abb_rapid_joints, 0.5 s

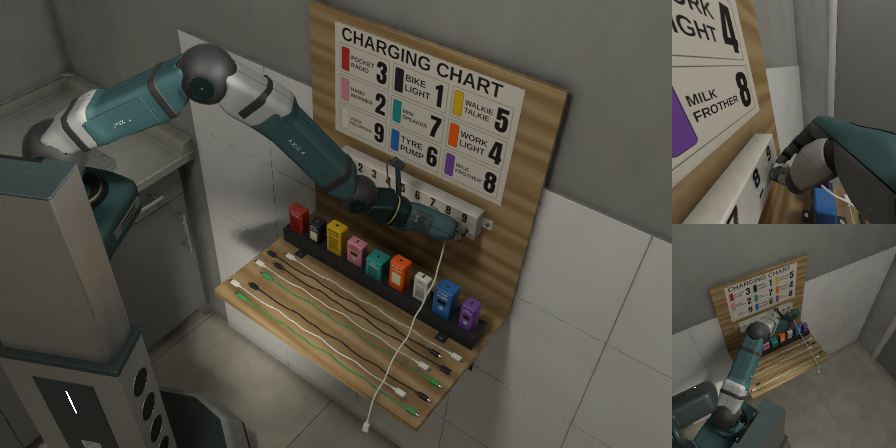R joints 81 55 85 -22 60, 209 -744 1066, 60 -48 -64, -57 -82 7, 0, tips 16 38 123, 16 58 125, 6 45 62. Torso joints 784. Base. Camera -820 -698 1989, 73 15 -67, 19 -98 0
MoveAbsJ [81.4,55.3,85.2,-22.5,59.7], vmax, fine, tool0;
g_MoveTo 0.0;
Set_thumb [16.5,38.1,123.5];
Set_index [15.8,58.4,124.8];
Set_middle [6.4,45.4,62.4];
Set_torso [784.3];
Set_base [0.0,0.0,0.0];

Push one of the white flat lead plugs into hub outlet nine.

MoveAbsJ [81.2,55.5,85.0,-22.3,59.7], vmax, fine, tool0;
g_MoveTo 5.3;
Set_thumb [17.1,33.3,123.7];
Set_index [15.7,62.6,125.0];
Set_middle [6.4,45.5,62.4];
